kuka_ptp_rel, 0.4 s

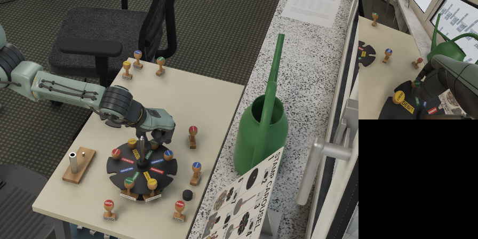R joints -5 14 83 30 -75 -56, 601 161 823, 0 0 -100, 52 86 0, 10, tips 20 37 148, 21 77 150, 8 54 76, -13 52 67. Torso joints 724. Camera 1156 -827 2032, -31 64 -70, 88 47 4

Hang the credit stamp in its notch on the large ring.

PTP_REL {A1 -0.01, A2 0.05, A3 2.52, A4 -0.33, A5 -2.21, A6 1.33}
GRIP(12.6)
SET_thumb({thumb_x -0.2, thumb_y -4.5, thumb_z 0.2})
SET_index({index_x -0.1, index_y 4.6, index_z 0.2})
